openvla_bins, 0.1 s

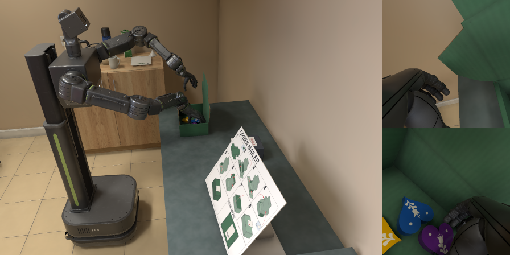R 27 -16 1694, 3 85 53, 100 -6 4, 58, tips 13 5 105, 17 74 106, 3 77 106, -10 73 102, -23 75 92. L -7 -238 1782, 3 85 53, -82 32 -47, 56, tips 13 -5 105, 18 -74 105, 3 -74 105, -11 -74 102, -23 -74 92. Base. Camera 1662, -3 -85 -53

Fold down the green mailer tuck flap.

128 125 126 128 128 128 180 128 128 128 128 128 128 128 127 128 128 128 128 128 128 128 128 128 128 128 128 128 177 128 128 128 128 128 128 128 128 128 128 128 128 128 128 128 128 128 128
